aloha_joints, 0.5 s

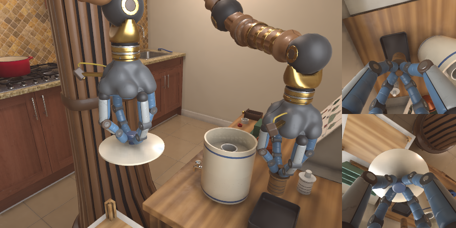R joints 46 83 -131 116 62 -59 -9, 502 -205 276, 0 0 -100, 0 100 0, 24, tips 0 -20 178, 21 2 178, 0 23 179, -23 2 179. L joints 12 39 -51 58 29 -85 78, 749 83 189, 0 0 -100, -66 -75 0, 11, tips 0 15 178, 15 0 179, 0 -15 178, -16 0 179. Torso joints 750. Base. Camera 951 -454 545, -71 59 -39, 64 77 1
[0.202, 0.672, -0.888, 1.014, 0.504, -1.492, 1.365, 0.06, 0.000, 0.015, 0.178, 0.015, 0.000, 0.179, 0.000, -0.015, 0.178, -0.016, 0.000, 0.179, 0.805, 1.441, -2.281, 2.033, 1.075, -1.022, -0.150, 0.12, 0.000, -0.020, 0.178, 0.021, 0.002, 0.178, 0.000, 0.023, 0.179, -0.023, 0.002, 0.179, 0.750, 0.000, 0.000, 0.000]

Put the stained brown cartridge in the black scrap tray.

[0.184, 0.687, -0.914, 0.915, 0.532, -1.406, 1.351, 0.00, 0.000, -0.008, 0.163, -0.019, 0.001, 0.154, 0.000, 0.017, 0.155, 0.019, 0.000, 0.154, 0.805, 1.444, -2.280, 2.035, 1.077, -1.023, -0.150, 0.05, 0.003, 0.001, 0.164, -0.002, 0.004, 0.166, -0.004, -0.012, 0.154, 0.008, 0.003, 0.159, 0.750, 0.000, 0.000, 0.000]
